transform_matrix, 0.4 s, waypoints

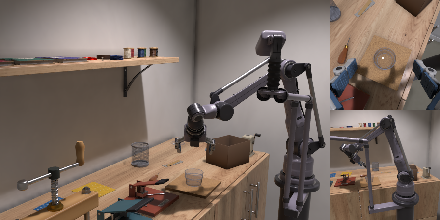R 337 232 155, 27 -59 -76, -90 -43 0, 106. Camera -240 1433 566, 50 -84 -19, -86 -51 2
matrix: 0.326 -0.905 0.274 0.337 -0.688 -0.426 -0.587 0.232 0.648 0.003 -0.762 0.155; gripper: 0.106

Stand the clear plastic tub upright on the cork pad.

done
